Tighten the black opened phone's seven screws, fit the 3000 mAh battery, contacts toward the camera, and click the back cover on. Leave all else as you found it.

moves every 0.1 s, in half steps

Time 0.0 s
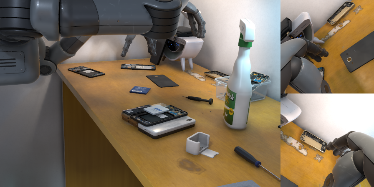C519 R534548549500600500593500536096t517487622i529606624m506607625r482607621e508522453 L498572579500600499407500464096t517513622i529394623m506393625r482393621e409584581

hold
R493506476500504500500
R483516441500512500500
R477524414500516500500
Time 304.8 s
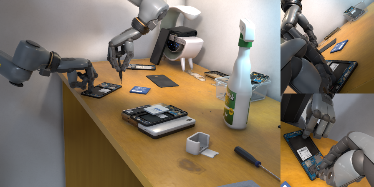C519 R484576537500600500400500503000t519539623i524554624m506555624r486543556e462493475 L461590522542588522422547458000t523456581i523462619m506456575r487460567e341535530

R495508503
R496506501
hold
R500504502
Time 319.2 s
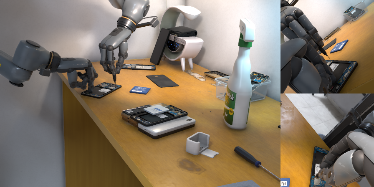C519 R479576528500600500427500431000t520539623i524554624m506555624r486543556e462492476 L461590522542588522422547458000t523456581i523462619m506456575r487460567e341535530

hold
hold
hold
hold
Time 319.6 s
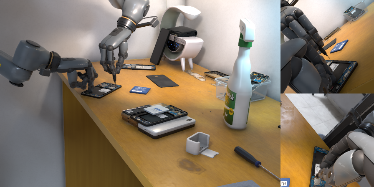C519 R479576528500600500427500431000t520539623i524554624m506555624r486543556e462492476 L461590522542588522422547458000t523456581i523462619m506456575r487460567e341535530

hold
hold
Li500502499
hold
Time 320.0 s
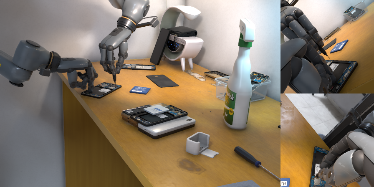C519 R479576528500600500427500431000t520539623i524554624m506555624r486543556e462492476 L461590522542588522422547458000t523456581i523462619m506456575r487460567e341535530

hold
hold
hold
Rt501515494m500489494
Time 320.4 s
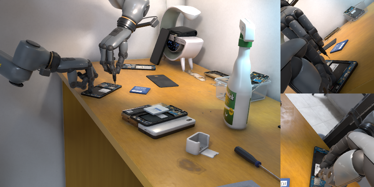C519 R479576528500600500427500431000t520539623i524554624m506555624r486543556e462492476 L461590522542588522422547458000t523456581i523462619m506456575r487460567e341535530

hold
hold
hold
hold
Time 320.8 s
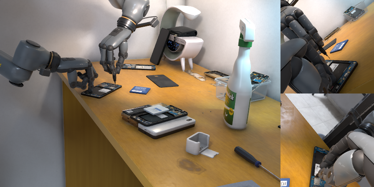C519 R479576528500600500427500431000t520539623i524554624m506555624r486543556e462492476 L461590522542588522422547458000t523456581i523462619m506456575r487460567e341535530

hold
hold
hold
hold
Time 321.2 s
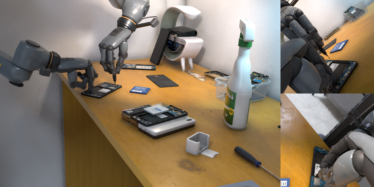C519 R479576528500600500427500431000t520539623i524554624m506555624r486543556e462492476 L461590522542588522422547458000t523456581i523461619m506456575r487460567e341535530

hold
hold
hold
hold
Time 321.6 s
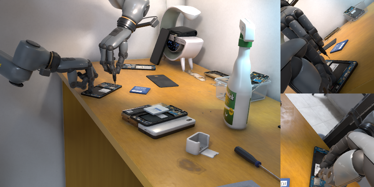C519 R479576528500600500427500431000t520539623i524554624m506555624r486543556e462492476 L461590522542588522422547458000t523456581i523461619m506456575r487460567e341535530

hold
hold
hold
hold
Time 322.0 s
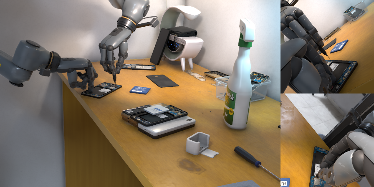C519 R479576528500600500427500431000t520539623i524554624m506555624r486543556e462492476 L461590522542588522422547458000t523456581i523461619m506456575r487460567e341535530

hold
hold
hold
hold
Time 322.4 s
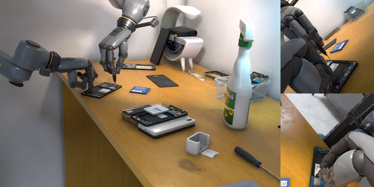C519 R479576528500600500427500431000t520539623i524554624m506555624r486543556e462492476 L461590522542588522422547458000t523456581i523461619m506456575r487460567e341535530

hold
hold
Li500502499
hold
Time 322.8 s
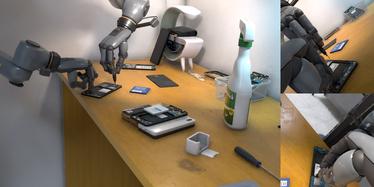C519 R479576528500600500427500431000t520539623i524554624m506555624r486543556e462492476 L461590522542588522422547458000t523456581i523461620m506456575r487460567e341535530

hold
hold
hold
hold
